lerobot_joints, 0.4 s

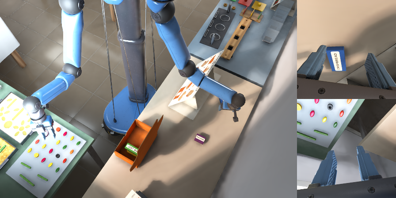R joints 12 23 96 11 -102 -27, 615 -290 308, 32 11 -94, -32 95 0, 40. L joints 66 21 65 -13 -94 117, 218 649 117, -26 -3 -96, 6 -100 1, 74. Torso joints 808. Base. Camera 980 316 1507, -48 -10 -87, -16 99 -2
{"right_j1.pos": 12.2, "right_j2.pos": 23.4, "right_j3.pos": 95.9, "right_j4.pos": 10.6, "right_j5.pos": -101.9, "right_j6.pos": -27.0, "right_grip.pos": 42, "left_j1.pos": 66.0, "left_j2.pos": 21.4, "left_j3.pos": 65.1, "left_j4.pos": -13.2, "left_j5.pos": -94.3, "left_j6.pos": 117.4, "left_grip.pos": 79, "t1.pos": 808.3, "forward.pos": 0.0, "left.pos": 0.0, "turn_left.pos": 0.0}

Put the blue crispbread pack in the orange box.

{"right_j1.pos": 12.2, "right_j2.pos": 23.5, "right_j3.pos": 95.7, "right_j4.pos": 10.6, "right_j5.pos": -101.8, "right_j6.pos": -27.1, "right_grip.pos": 42, "left_j1.pos": 75.4, "left_j2.pos": 24.8, "left_j3.pos": 54.6, "left_j4.pos": -13.0, "left_j5.pos": -87.6, "left_j6.pos": 123.1, "left_grip.pos": 79, "t1.pos": 808.4, "forward.pos": 0.2, "left.pos": 0.0, "turn_left.pos": 0.0}
